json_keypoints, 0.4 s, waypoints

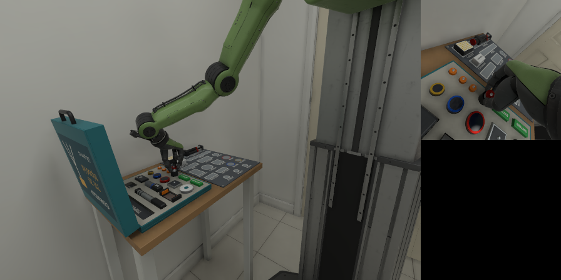R 323 -455 855, -2 -1 -100, -88 -47 2, 16, tips 16 31 124, 24 60 125, 6 63 125, -10 42 56. Base. Camera 536 236 1159, -47 -84 -27, -86 51 -6
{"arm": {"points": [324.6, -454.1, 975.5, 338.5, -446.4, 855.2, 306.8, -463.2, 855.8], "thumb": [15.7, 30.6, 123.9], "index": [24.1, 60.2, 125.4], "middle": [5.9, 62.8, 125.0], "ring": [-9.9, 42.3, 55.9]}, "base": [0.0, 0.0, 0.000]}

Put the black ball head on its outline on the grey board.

{"arm": {"points": [292.8, -464.4, 1004.5, 297.1, -464.8, 884.1, 280.0, -476.8, 885.4], "thumb": [16.3, 41.0, 120.5], "index": [23.1, 55.1, 123.7], "middle": [5.9, 57.2, 123.0], "ring": [-9.9, 42.4, 55.7]}}
